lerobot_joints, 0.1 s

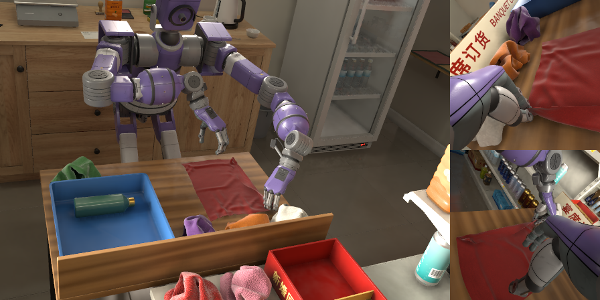R joints 121 25 -86 118 58 -73 61, 466 66 117, 1 1 -100, 81 59 1, 66, tips 15 7 125, 21 87 125, 4 87 126, -13 87 122. L joints 113 30 -87 44 112 -55 -48, 697 189 19, 0 0 -100, -61 79 0, 0, tips 14 -39 125, 19 -50 125, 5 -48 126, -12 -46 122. Torso joints 337. Base. Camera 1686 -533 927, -75 40 -52, 38 91 16
{"right_j1.pos": 121.0, "right_j2.pos": 25.0, "right_j3.pos": -86.4, "right_j4.pos": 118.4, "right_j5.pos": 57.8, "right_j6.pos": -73.5, "right_j7.pos": 61.4, "right_grip.pos": 68, "right_thumb_x.pos": 15.1, "right_thumb_y.pos": 6.5, "right_thumb_z.pos": 124.6, "right_index_x.pos": 20.8, "right_index_y.pos": 87.0, "right_index_z.pos": 125.5, "right_middle_x.pos": 3.9, "right_middle_y.pos": 87.1, "right_middle_z.pos": 125.5, "right_ring_x.pos": -12.6, "right_ring_y.pos": 87.5, "right_ring_z.pos": 121.9, "left_j1.pos": 112.6, "left_j2.pos": 30.1, "left_j3.pos": -86.7, "left_j4.pos": 44.4, "left_j5.pos": 112.1, "left_j6.pos": -55.2, "left_j7.pos": -48.0, "left_grip.pos": 0, "left_thumb_x.pos": 14.0, "left_thumb_y.pos": -39.5, "left_thumb_z.pos": 125.0, "left_index_x.pos": 19.0, "left_index_y.pos": -50.1, "left_index_z.pos": 125.4, "left_middle_x.pos": 4.8, "left_middle_y.pos": -47.9, "left_middle_z.pos": 126.0, "left_ring_x.pos": -12.4, "left_ring_y.pos": -46.5, "left_ring_z.pos": 121.6, "t1.pos": 337.1, "forward.pos": 0.0, "left.pos": 0.0, "turn_left.pos": 0.0}

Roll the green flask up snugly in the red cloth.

{"right_j1.pos": 121.2, "right_j2.pos": 32.1, "right_j3.pos": -85.2, "right_j4.pos": 120.6, "right_j5.pos": 59.1, "right_j6.pos": -75.0, "right_j7.pos": 61.4, "right_grip.pos": 69, "right_thumb_x.pos": 15.1, "right_thumb_y.pos": 6.4, "right_thumb_z.pos": 124.6, "right_index_x.pos": 20.8, "right_index_y.pos": 87.2, "right_index_z.pos": 125.5, "right_middle_x.pos": 4.0, "right_middle_y.pos": 87.3, "right_middle_z.pos": 125.5, "right_ring_x.pos": -12.6, "right_ring_y.pos": 87.4, "right_ring_z.pos": 121.9, "left_j1.pos": 112.6, "left_j2.pos": 30.0, "left_j3.pos": -86.7, "left_j4.pos": 44.3, "left_j5.pos": 112.1, "left_j6.pos": -55.2, "left_j7.pos": -48.0, "left_grip.pos": 0, "left_thumb_x.pos": 16.8, "left_thumb_y.pos": -60.0, "left_thumb_z.pos": 117.2, "left_index_x.pos": 19.3, "left_index_y.pos": -37.9, "left_index_z.pos": 120.5, "left_middle_x.pos": 4.6, "left_middle_y.pos": -42.0, "left_middle_z.pos": 122.4, "left_ring_x.pos": -12.5, "left_ring_y.pos": -47.0, "left_ring_z.pos": 121.7, "t1.pos": 337.2, "forward.pos": -0.1, "left.pos": 0.1, "turn_left.pos": 0.0}
